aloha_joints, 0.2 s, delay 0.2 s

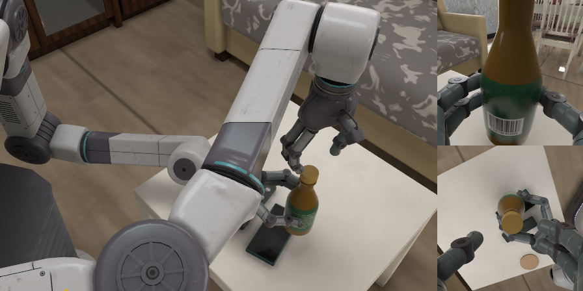R joints 112 -11 -73 61 77 -103 -135, 708 143 774, 0 0 -100, -91 -42 0, 60, tips 0 -39 145, 12 38 146, -12 38 146. L joints 14 9 -5 110 -143 19 -120, 700 144 616, 94 -28 -19, -29 -96 0, 53, tips 0 36 145, 12 -35 146, -12 -34 147. Torso joints 39. Camera 559 -341 1327, -2 67 -74, 100 4 0
[0.249, 0.158, -0.080, 1.912, -2.494, 0.336, -2.094, 0.42, 0.000, 0.036, 0.145, 0.012, -0.035, 0.146, -0.012, -0.034, 0.147, 1.950, -0.187, -1.282, 1.061, 1.341, -1.793, -2.363, 0.47, 0.000, -0.039, 0.145, 0.012, 0.038, 0.146, -0.012, 0.038, 0.146, 0.039]

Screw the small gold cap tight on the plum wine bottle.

[0.248, 0.157, -0.079, 1.914, -2.494, 0.336, -2.094, 0.30, 0.000, 0.006, 0.135, 0.012, -0.009, 0.139, -0.012, -0.008, 0.140, 1.901, -0.176, -1.307, 1.080, 1.313, -1.758, -2.358, 0.35, 0.000, -0.031, 0.145, 0.012, 0.030, 0.146, -0.012, 0.030, 0.146, 0.040]
